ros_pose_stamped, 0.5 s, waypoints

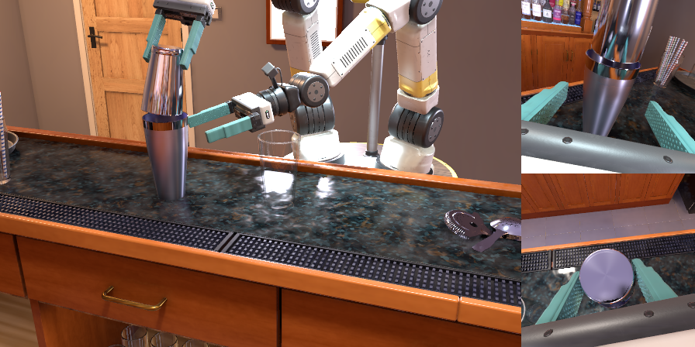R 711 -279 292, 61 -7 -79, 6 -99 13, 68. L 664 -233 140, 70 -69 -21, -70 -71 0, 110. Camera 1679 286 484, -87 -33 -37, -35 94 -1
right_pose: {position: {x: 0.7110, y: -0.2792, z: 0.2916}, orientation: {x: 0.945, y: 0.047, z: 0.320, w: 0.052}}
right_gripper: {position: 0.0676}
left_pose: {position: {x: 0.6638, y: -0.2331, z: 0.1396}, orientation: {x: 0.719, y: -0.296, z: 0.582, w: 0.237}}
left_gripper: {position: 0.1100}

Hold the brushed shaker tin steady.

right_pose: {position: {x: 0.7111, y: -0.2765, z: 0.2926}, orientation: {x: 0.945, y: 0.048, z: 0.321, w: 0.052}}
right_gripper: {position: 0.0580}
left_pose: {position: {x: 0.6635, y: -0.2315, z: 0.1406}, orientation: {x: 0.720, y: -0.296, z: 0.582, w: 0.237}}
